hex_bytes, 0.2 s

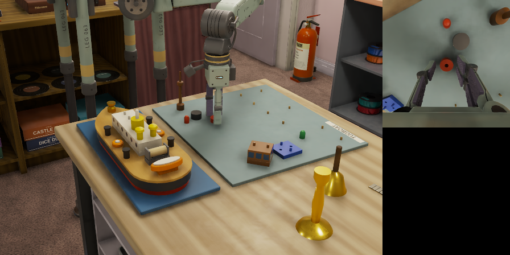R 67 557 1161, 0 100 0, -11 0 99, 47. Base. Camera 587, 0 46 89, 100 0 0

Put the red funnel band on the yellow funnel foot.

7FF805800800800800D70800800800
